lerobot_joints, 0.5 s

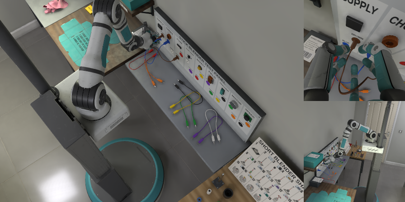R joints -34 59 108 31 -40 123, 632 283 247, 77 12 -62, -29 -81 -52, 41, tips 0 -29 147, 27 -8 147, 17 23 147, -17 23 147, -27 -9 147. Torso joints 956. Base. Camera -69 -649 1692, 25 38 -89, 75 -66 -7
{"j1.pos": -33.7, "j2.pos": 59.4, "j3.pos": 107.6, "j4.pos": 30.7, "j5.pos": -40.1, "j6.pos": 123.0, "grip.pos": 26, "thumb_x.pos": 0.0, "thumb_y.pos": -29.0, "thumb_z.pos": 147.1, "index_x.pos": 26.6, "index_y.pos": -8.5, "index_z.pos": 146.9, "middle_x.pos": 16.6, "middle_y.pos": 22.6, "middle_z.pos": 146.5, "ring_x.pos": -16.6, "ring_y.pos": 22.9, "ring_z.pos": 146.9, "little_x.pos": -26.5, "little_y.pos": -8.8, "little_z.pos": 146.9, "t1.pos": 956.2, "forward.pos": 0.0, "left.pos": 0.0, "turn_left.pos": 0.0}

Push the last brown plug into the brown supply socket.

{"j1.pos": -40.2, "j2.pos": 57.9, "j3.pos": 105.4, "j4.pos": 60.9, "j5.pos": -39.3, "j6.pos": 92.3, "grip.pos": 28, "thumb_x.pos": 0.0, "thumb_y.pos": -30.0, "thumb_z.pos": 147.2, "index_x.pos": 28.5, "index_y.pos": -9.0, "index_z.pos": 147.2, "middle_x.pos": 17.9, "middle_y.pos": 24.2, "middle_z.pos": 146.7, "ring_x.pos": -17.6, "ring_y.pos": 24.3, "ring_z.pos": 147.1, "little_x.pos": -28.3, "little_y.pos": -9.3, "little_z.pos": 147.1, "t1.pos": 956.2, "forward.pos": -0.4, "left.pos": 0.0, "turn_left.pos": 0.0}
